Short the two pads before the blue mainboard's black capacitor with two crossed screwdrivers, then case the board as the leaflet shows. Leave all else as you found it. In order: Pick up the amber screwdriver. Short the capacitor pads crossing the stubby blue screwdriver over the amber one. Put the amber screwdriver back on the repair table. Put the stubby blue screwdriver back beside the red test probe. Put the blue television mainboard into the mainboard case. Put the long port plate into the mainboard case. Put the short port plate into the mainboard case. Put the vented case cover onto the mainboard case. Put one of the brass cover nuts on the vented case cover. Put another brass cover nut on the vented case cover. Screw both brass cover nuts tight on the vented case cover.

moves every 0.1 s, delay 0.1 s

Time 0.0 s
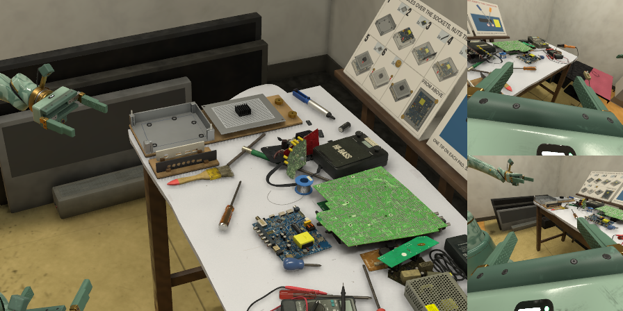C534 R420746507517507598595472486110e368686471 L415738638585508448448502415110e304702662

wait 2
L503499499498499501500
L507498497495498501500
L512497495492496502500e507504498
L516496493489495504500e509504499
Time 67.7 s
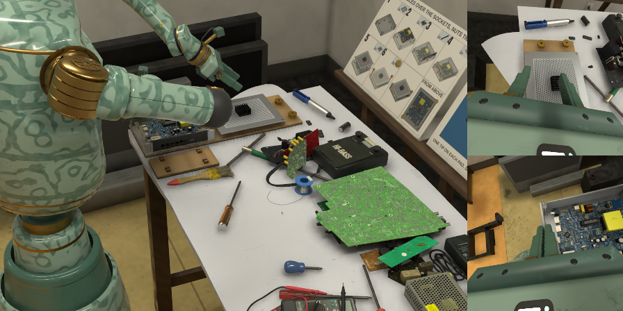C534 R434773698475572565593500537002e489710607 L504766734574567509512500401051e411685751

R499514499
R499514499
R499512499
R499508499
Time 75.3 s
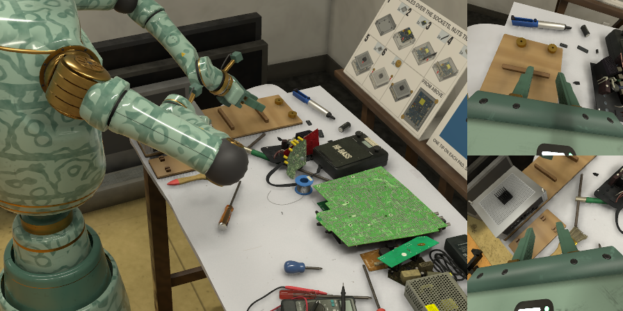C534 R476762661516570570598499478040e496711557 L522774718572563529537500407041e431699733

L549505511501500499500
L540504509501500499500
L522501504
L506500501
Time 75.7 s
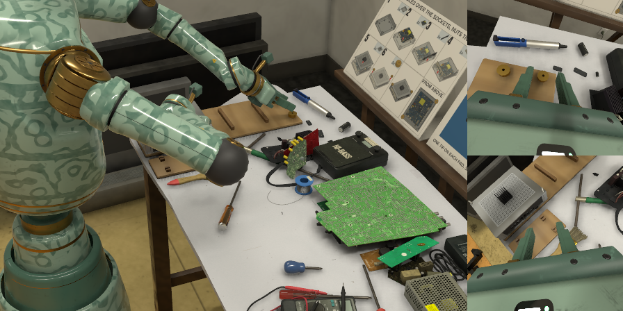C534 R476762661516570570598500478040e496711557 L542777723574561529537500407041e442703715

hold
hold
hold
L500512501500500500494
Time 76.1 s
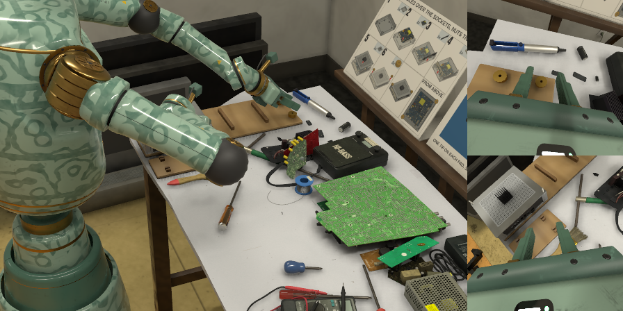C534 R476762661516570570598500478040e496711557 L544777723574561529536500407041e443704713

L501524502
L501523501
L500514500501500499500
L499506500
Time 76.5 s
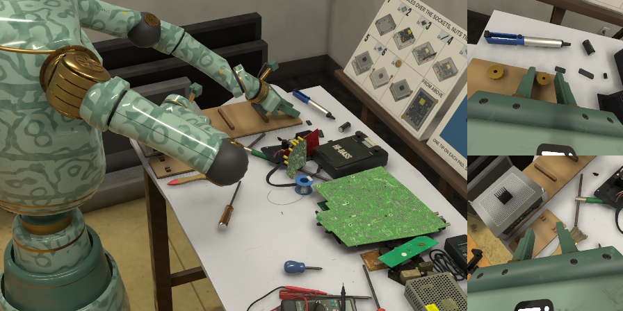C534 R476762661516570570598500478040e496711557 L545784723574561529536500407035e443711705

hold
L500500500
L500500500500500500464
hold
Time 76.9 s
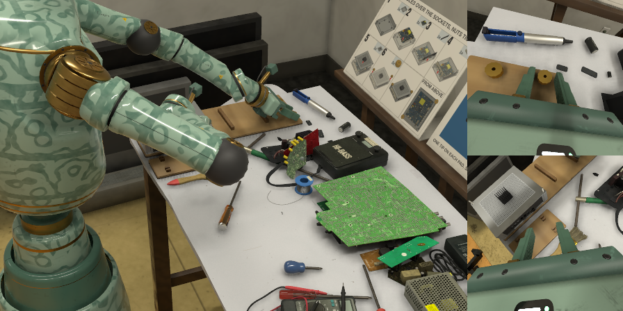C534 R476762661516570570598500478040e496711557 L544786724574560530536501407035e443713701

hold
hold
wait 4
L499499500
hold
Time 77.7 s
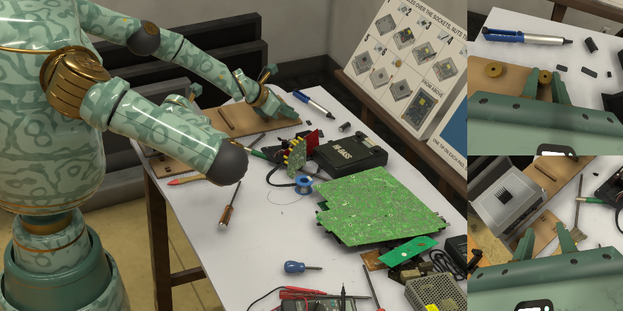C534 R476762661516570570598500478040e496711557 L545786724574560530536501407023e443713701

hold
hold
L499483500
L499466500
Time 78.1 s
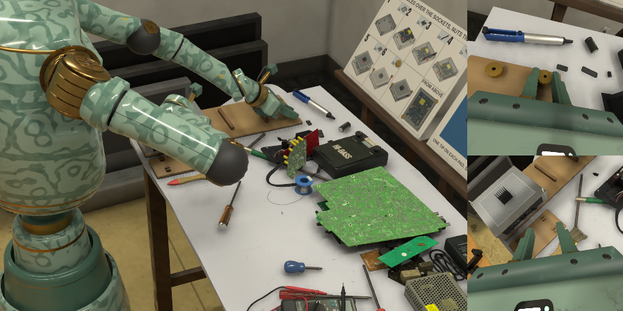C534 R476762661516570570598500478040e496711557 L544785723574560529536501407023e443713702

L490463496
L475473487
L464482481
L458490479
